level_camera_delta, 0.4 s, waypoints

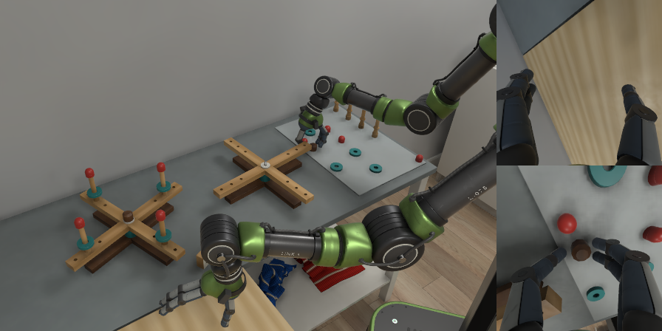R 242 1004 1408, 14 99 5, 92 -15 36, 38, tips 0 -28 146, 12 27 147, -12 27 146. L -108 881 602, -53 85 -6, 84 53 9, 126, tips 0 75 145, 12 -74 147, -12 -74 147. Base. Camera 1033, 0 62 79, 100 -1 0

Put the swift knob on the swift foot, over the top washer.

R500501500500500500480t500512500i500488500m500488500 L500500500 B500500500
